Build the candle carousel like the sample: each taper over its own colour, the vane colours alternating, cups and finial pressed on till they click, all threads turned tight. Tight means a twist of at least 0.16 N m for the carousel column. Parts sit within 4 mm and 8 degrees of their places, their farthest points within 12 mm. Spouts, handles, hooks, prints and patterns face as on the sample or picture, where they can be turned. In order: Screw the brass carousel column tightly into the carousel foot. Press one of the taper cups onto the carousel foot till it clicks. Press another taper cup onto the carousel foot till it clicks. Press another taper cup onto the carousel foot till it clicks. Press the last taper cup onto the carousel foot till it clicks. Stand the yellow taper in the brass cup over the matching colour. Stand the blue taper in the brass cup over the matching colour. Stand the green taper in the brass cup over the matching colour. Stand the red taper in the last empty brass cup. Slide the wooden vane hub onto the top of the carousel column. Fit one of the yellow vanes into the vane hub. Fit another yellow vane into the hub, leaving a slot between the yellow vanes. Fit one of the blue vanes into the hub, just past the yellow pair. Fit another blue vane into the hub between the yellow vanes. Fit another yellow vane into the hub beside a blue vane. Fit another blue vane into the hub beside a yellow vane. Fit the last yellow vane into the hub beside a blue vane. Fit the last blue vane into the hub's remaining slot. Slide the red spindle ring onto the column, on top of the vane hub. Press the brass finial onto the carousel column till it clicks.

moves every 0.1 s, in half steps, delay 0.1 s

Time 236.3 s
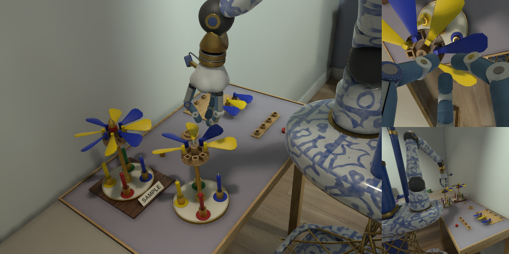C536 R496624432483598499598517507016t500484647i514508647m486508647e575520419

hold
hold
B499500500
B493503500
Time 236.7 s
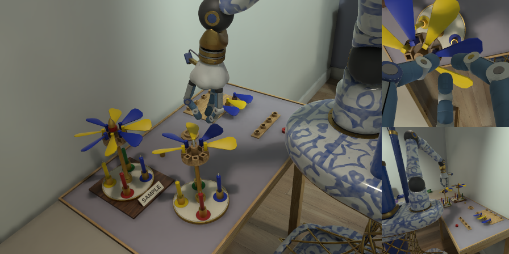C536 R496623433483598499598517506016t500484647i514508647m486508647e576520419

B482507500
B472510500
B468511500
B472509500
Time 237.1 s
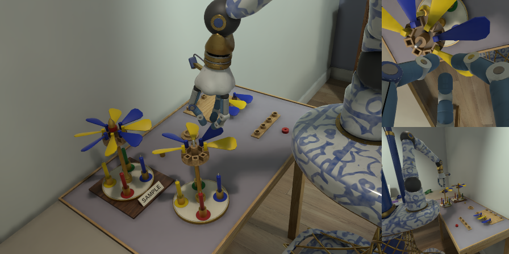C536 R500623424483599499598517507016t500484647i514508647m486508647e578520413

B483506499
hold
hold
hold
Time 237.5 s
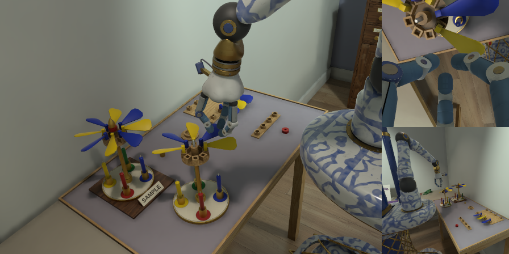C536 R502623419483598499598517506016t500484647i514508647m486508647e582520405

hold
hold
hold
R502502523t500498500i502501500m498501500
